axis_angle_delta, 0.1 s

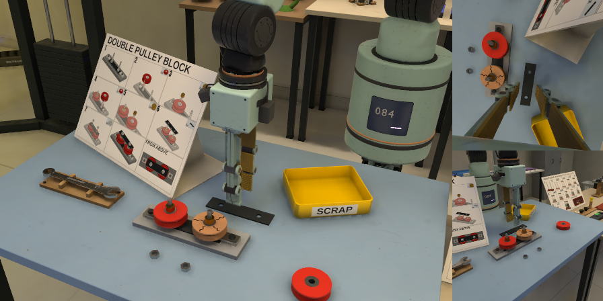R 794 -230 67, 1 0 -100, -100 2 -1, 48. Camera 1529 75 635, -78 -36 -52, -42 91 0

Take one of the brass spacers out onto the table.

position: 1.7 -0.3 3.9; rotation: 0.35 0.94 0.02 0.3; gripper: 3.3
